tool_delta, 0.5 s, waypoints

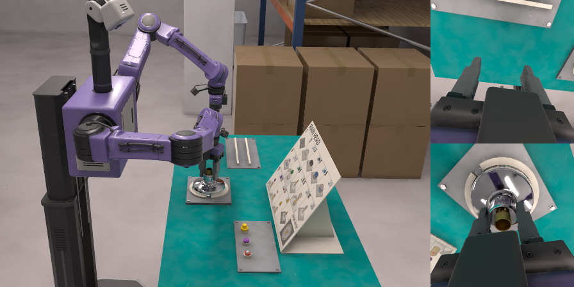R -5 866 1619, 0 100 0, -89 0 45, 43. L 16 781 1918, 0 100 0, -4 0 -100, 66. Base. Camera 937, 1 42 91, 100 -2 0

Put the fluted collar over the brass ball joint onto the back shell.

R500500505500500500490 L500500500500500500500 B500500500
